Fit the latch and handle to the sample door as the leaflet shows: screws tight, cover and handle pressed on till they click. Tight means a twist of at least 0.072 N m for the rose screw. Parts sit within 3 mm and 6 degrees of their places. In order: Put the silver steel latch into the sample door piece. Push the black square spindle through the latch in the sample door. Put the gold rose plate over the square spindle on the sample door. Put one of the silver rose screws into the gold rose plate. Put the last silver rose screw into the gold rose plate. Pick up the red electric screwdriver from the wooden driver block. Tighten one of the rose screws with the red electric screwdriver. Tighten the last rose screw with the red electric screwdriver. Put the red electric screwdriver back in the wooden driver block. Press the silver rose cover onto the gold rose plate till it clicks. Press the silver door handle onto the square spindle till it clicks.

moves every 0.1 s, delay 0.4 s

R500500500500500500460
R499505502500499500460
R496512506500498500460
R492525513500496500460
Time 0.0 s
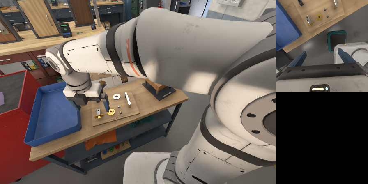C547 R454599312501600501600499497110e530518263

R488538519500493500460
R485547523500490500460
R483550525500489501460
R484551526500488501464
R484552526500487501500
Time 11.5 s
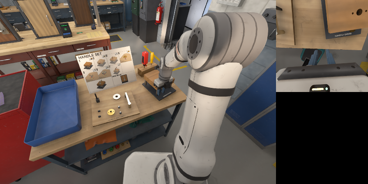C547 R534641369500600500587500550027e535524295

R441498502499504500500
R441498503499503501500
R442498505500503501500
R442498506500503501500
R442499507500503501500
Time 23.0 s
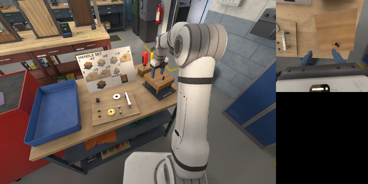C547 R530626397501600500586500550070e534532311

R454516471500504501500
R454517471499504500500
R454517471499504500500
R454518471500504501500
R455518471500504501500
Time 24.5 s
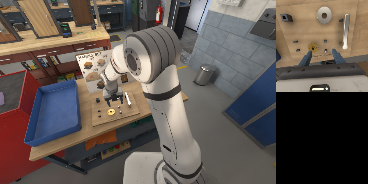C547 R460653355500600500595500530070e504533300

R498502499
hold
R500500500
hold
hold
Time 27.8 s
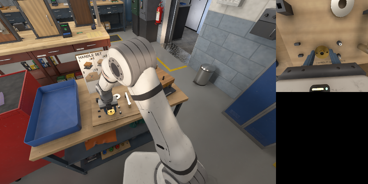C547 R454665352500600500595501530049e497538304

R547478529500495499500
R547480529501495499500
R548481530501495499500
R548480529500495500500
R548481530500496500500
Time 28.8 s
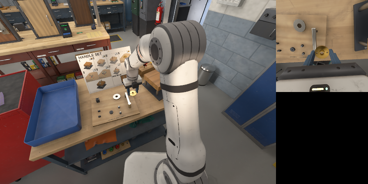C547 R499641379499600499590501543049e522530306

R549485530500495500500
R549486530501495499500
R549488530501495499500
R548490529501496499500
R542495526500497500500
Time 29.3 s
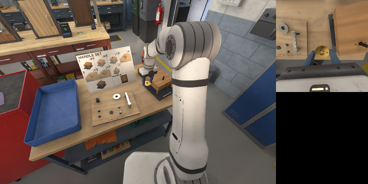C547 R522633393499600500587501548049e532533311

R534501521500498500500
R521505513
R511506506
R504505502
hold
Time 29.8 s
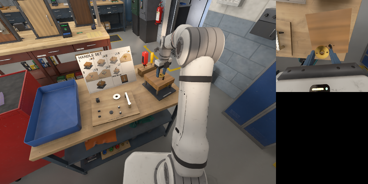C547 R546629407499600500584501555049e541539321

R500501500500499500500
hold
R500500500
hold
hold
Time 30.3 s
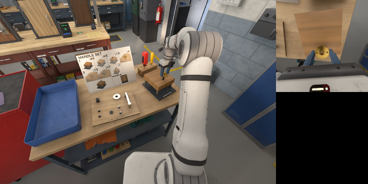C547 R550631409500600500583500555049e542541323

hold
R499503499500501500500
R499507499
R499510499
R500510500
R500513500
R500516500
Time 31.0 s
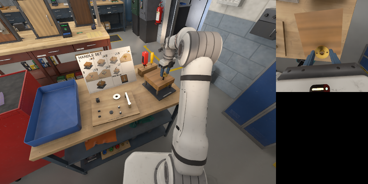C547 R550633409500600500583500555049e542541323

R500515500501500499500
R500512499
R500509499
R500507500
hold
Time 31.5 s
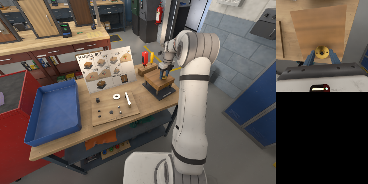C547 R550639409500600500583500555049e542543325

R500501500
hold
hold
R500501500500500500515
R500500500
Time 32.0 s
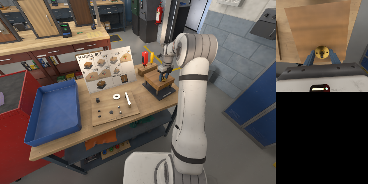C547 R550643409500600501583499555049e542543326

hold
R500499499
hold
hold
hold
R500492500
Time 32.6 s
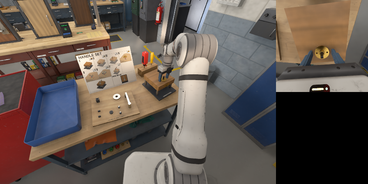C547 R550643409500600500583499555064e542543326

R500483500500501500462
R499471500500504500500
R497466499500509500500
R490467498500514500500
R483473496499518500500
R477482496499519500500
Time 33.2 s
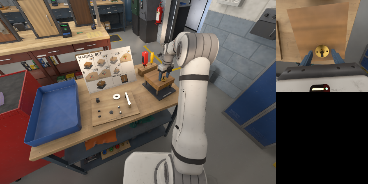C547 R550638409500600500584499554064e542541324

R475491495500520501500
R471499494500520501500
R468504493500520500500
R463509493499520500500
R460513491500520500500
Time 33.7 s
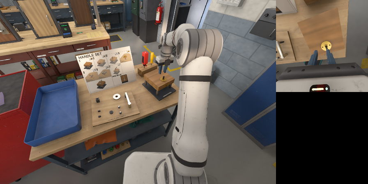C547 R543625408501600500596499529026e538537319

R459515489500520500500
R458516487500519500500
R458516485500520501500
R459516483500520501500
R461515480500520501500
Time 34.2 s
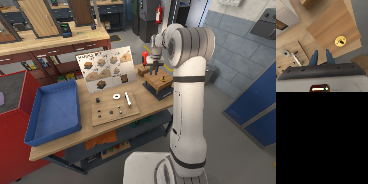C547 R522629404501600500600499490026e531537317

R463515478499520500500
R465514477500520500500
R466514476500520500500
R467514473500520501500
R468514471499520501500
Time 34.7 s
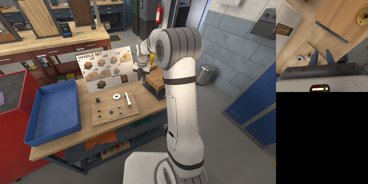C547 R503637396500600500591500460026e522536315

R469514470500520501500
R470513470500520500500
R472513472500519500500
R474512475500519500500
R478512478499520501500
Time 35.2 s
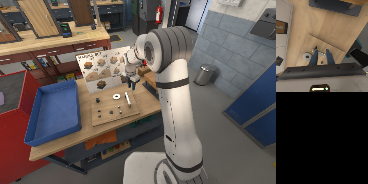C547 R486644383500600500572500430026e515535310

R480511480499519501500
R481512480500514500500
R481513481500509500500
R486512485500506500500
R492509493
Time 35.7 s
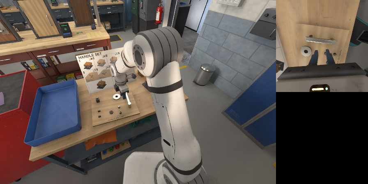C547 R473651370500600500543500410026e508534307

R497505497500502500500
R499503498
hold
hold
hold
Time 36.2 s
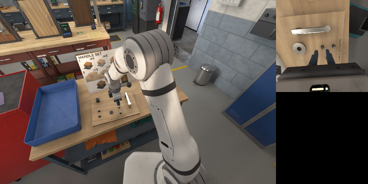C547 R466657363500600500531500405026e504536306

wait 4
R502505501
R504511501500500501500
R504516501
R503517501
R501515501
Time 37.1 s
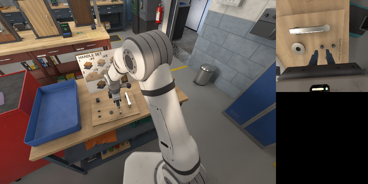C547 R466658363500600500530500405026e504536306

R500511500
R500505500
hold
R500500500
R500500500500500500474
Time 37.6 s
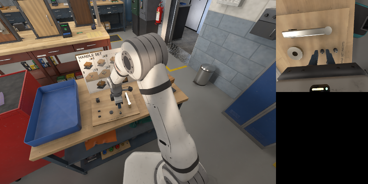C547 R467665363499600500530500405026e502539310

hold
hold
hold
hold
hold
hold
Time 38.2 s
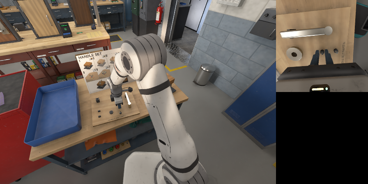C547 R467666363499600500530500405010e502539310

hold
R500492500
R501482501
R506469506500499500500
R514462513500498500500
R523462523499497500500
R531467530499496500500
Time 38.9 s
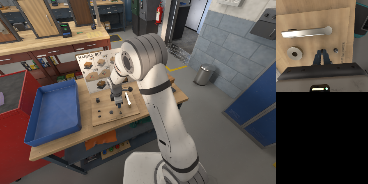C547 R467663363499600500530500405008e503538309

R535473536500496500500
R538477537501496500500
R539479537501496499500
R539480537500497499500
R540480536500497499500
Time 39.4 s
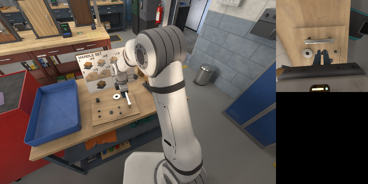C547 R479645375499600499535500406008e513533307

R542480534500496500500
R545480530501496500500
R546480528501497500500
R547479525500497499500
R548479522500497499500
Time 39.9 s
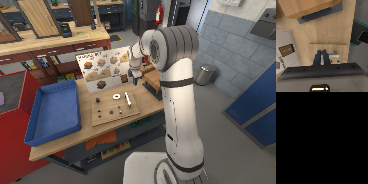C547 R500635393499600499541500409008e522535313

R550479518500497500500
R551479515500497500500
R553482514500496500500
R553489513500496499500
R550504511501495499500
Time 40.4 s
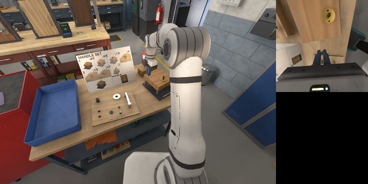C547 R525624405499600500546500411008e532537317

R543520509501495499500
R529530506500496500500
R515533504500497500500
R505525501
R501515500
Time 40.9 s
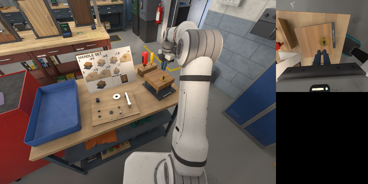C547 R552624412500600500554500416008e542540322

R501506500
R500503500
R500501500500499500500
hold
hold
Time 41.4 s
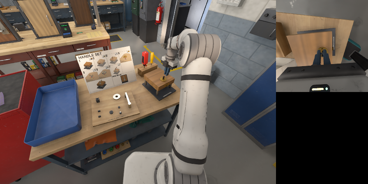C547 R555634412500600500555500417008e544543325

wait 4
R499505499
R499509499500501499500
R499511500
R499509500
R500507500
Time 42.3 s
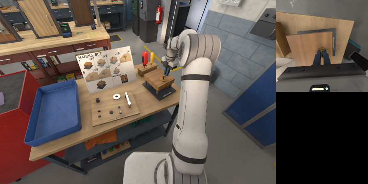C547 R554634412500600500556500417008e544543326

R500505500
R500504500
R500504500
hold
hold
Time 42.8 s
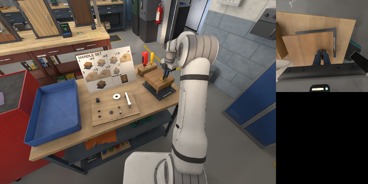C547 R554639412500600500556500417008e544545327

R500503500
R500504500
R500505499
R500503499
hold
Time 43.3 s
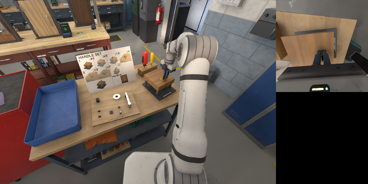C547 R554640412500600500556500417008e544545327

hold
R500500499500500500514
hold
hold
R500500500
hold
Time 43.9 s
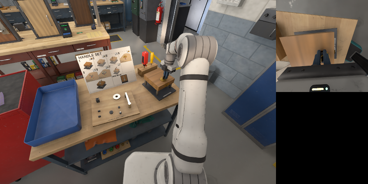C547 R554641412500600500556500417008e544545328

hold
hold
hold
hold
hold
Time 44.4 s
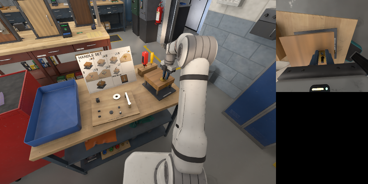C547 R554641412500600500556500417022e544545328

R500491500
R499482499500500500504
R497468498500501501500
R492459494500502501500
R481459486500503500500
R468467476499503500500
R459480469499504500500
R455491467500505500500
R454500465500505500500
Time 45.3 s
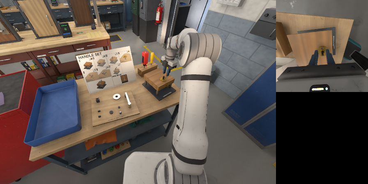C547 R552628411500600500554501416026e542539321

R453505465499504500500
R454510466499504500500
R454512467500504500500
R454514466500504501500
R455515466500503501500
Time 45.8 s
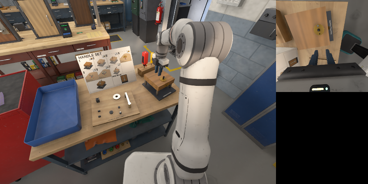C547 R530621395500600500547500412026e534530307

R455517467499503501500
R455518467499504500500
R456519467499504500500
R457520468500504501500
R457522468500504501500
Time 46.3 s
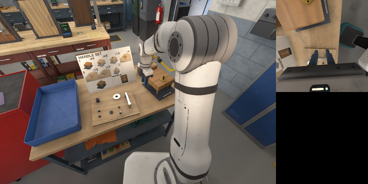C547 R507628378500600501542500409026e526526298

R458524469500505501500
R460528470500504500500
R463531473500503500500
R471532478
R480529485499502501500
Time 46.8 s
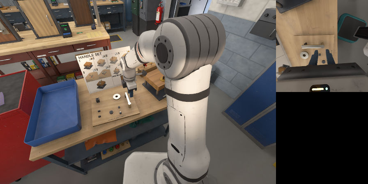C547 R484639362500600500535500406026e517526295

R490522492
R496514497
R499507499
R499503500
hold
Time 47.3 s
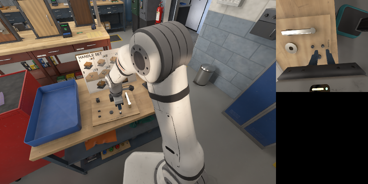C547 R469654351500600500530500405026e507530298

R500500500
hold
hold
hold
hold
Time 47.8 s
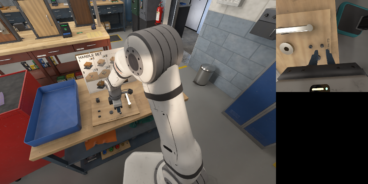C547 R468657350500600500530500405026e507531299

hold
R502505501
R504511501
R504517501
R503518501501500500500
R502515500
R501510500
R500506500
hold
